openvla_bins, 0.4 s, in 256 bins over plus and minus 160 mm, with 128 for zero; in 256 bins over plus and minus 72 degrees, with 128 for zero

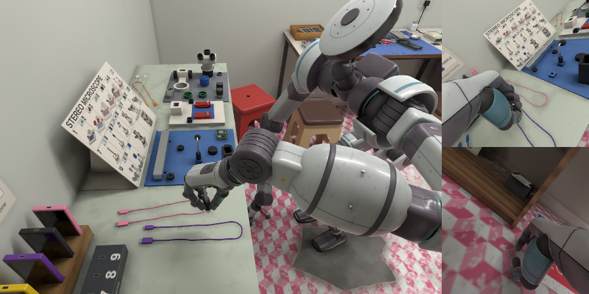R 138 494 1641, 1 76 65, -99 11 -12, 6, tips 24 39 133, 26 77 135, 9 54 93. L -34 146 698, 0 76 65, 94 22 -26, 5, tips 22 -44 152, 33 -68 154, 9 -71 153. Base. Camera 1478, -1 -76 -65

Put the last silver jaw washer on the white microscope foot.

129 130 128 128 149 146 13 128 128 128 128 128 128 128 128 128 128 128 128 128 128 128 0 127 131 129 128 127 129 128 126 129 128 128 128
